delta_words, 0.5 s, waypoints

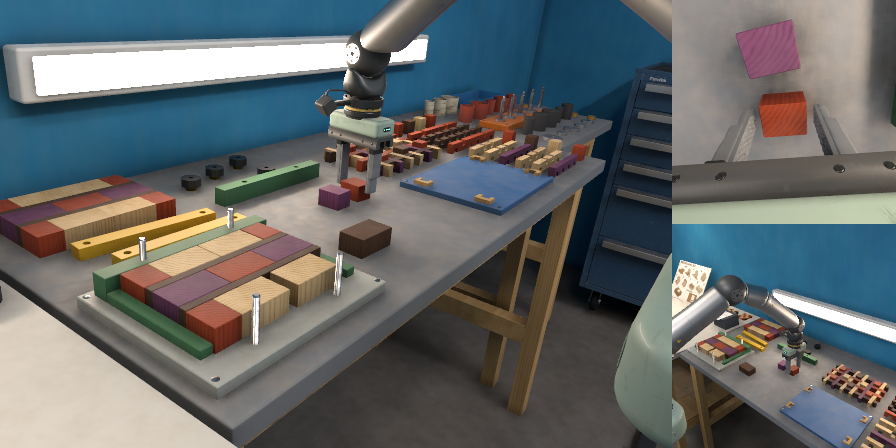R 60 320 982, 0 100 0, -73 0 68, 58. Base. Camera 351, 3 38 92, 100 -7 0

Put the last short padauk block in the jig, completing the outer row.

R down 3 tipaway 0 close 40 B500500500
